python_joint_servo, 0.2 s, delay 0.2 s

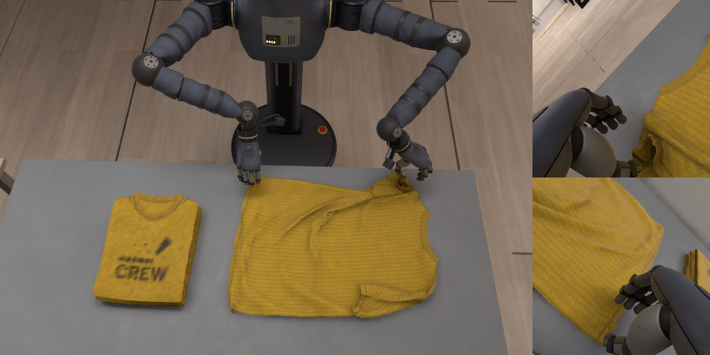R joints 99 29 -119 116 -135 64 -81, 512 -72 863, 0 0 -100, 100 8 0, 40, tips 15 19 124, 21 74 125, 4 75 125, -12 75 121, -28 77 109. L joints 102 61 -118 105 59 -91 123, 514 425 891, 0 0 -100, -23 -97 0, 49, tips 15 -15 125, 21 -79 126, 4 -79 125, -13 -80 121, -28 -81 109. Torso joints 656. Base. Camera 1239 54 2179, -48 -6 -88, -5 100 -4
right.servo_j([1.728, 0.513, -2.079, 2.017, -2.356, 1.119, -1.417])
right.gripper.move(0.040)
right.move_thumb(0.015, 0.019, 0.124)
right.move_index(0.021, 0.074, 0.125)
right.move_middle(0.004, 0.075, 0.125)
right.move_ring(-0.012, 0.075, 0.121)
right.move_little(-0.028, 0.077, 0.109)
left.servo_j([1.778, 1.072, -2.058, 1.824, 1.032, -1.594, 2.155])
left.gripper.move(0.049)
left.move_thumb(0.015, -0.015, 0.125)
left.move_index(0.021, -0.079, 0.126)
left.move_middle(0.004, -0.079, 0.125)
left.move_ring(-0.013, -0.080, 0.121)
left.move_little(-0.028, -0.081, 0.109)
torso.move(0.656)
base.move(0.000, 0.000, 0.000)

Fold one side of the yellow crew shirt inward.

right.servo_j([1.711, 0.492, -2.079, 2.009, -2.370, 1.123, -1.404])
right.move_index(0.022, 0.074, 0.125)
right.move_middle(0.004, 0.075, 0.126)
right.move_ring(-0.013, 0.075, 0.121)
right.move_little(-0.028, 0.078, 0.109)
left.servo_j([1.784, 1.048, -2.080, 1.810, 1.053, -1.590, 2.188])
left.move_index(0.021, -0.078, 0.126)
